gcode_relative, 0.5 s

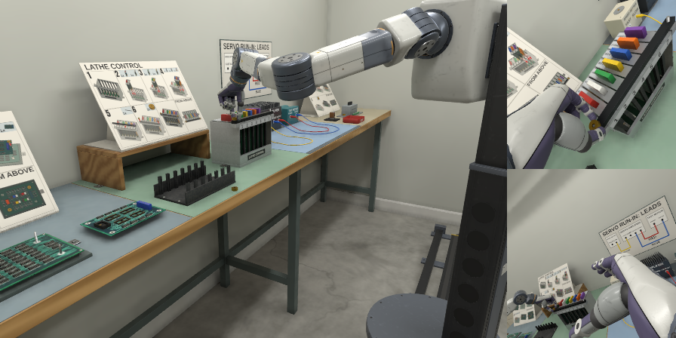R 470 -205 1233, 2 97 -23, 95 5 32, 96, tips 15 -12 123, 21 106 124, 4 106 125, -13 107 122, -28 104 102. L 601 419 1013, 1 0 -100, -100 9 -1, 6, tips 21 -32 124, 16 -61 125, 6 -45 62, -10 -42 56, -22 -41 51. Base. Camera -468 1159 1216, 76 -58 -29, -61 -79 -1

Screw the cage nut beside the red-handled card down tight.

T2 G91 G1 X0.0 Y0.0 Z0.0 A0.0 B0.0 C0.0 S12.3
T2 M100 (thumb) -2.9 3.3 0.2
T2 M100 (index) -1.1 -3.3 0.2
T2 M100 (middle) 0.0 0.9 6.0
T2 M100 (ring) 0.1 2.2 6.3
T2 M100 (little) -0.4 1.0 3.0
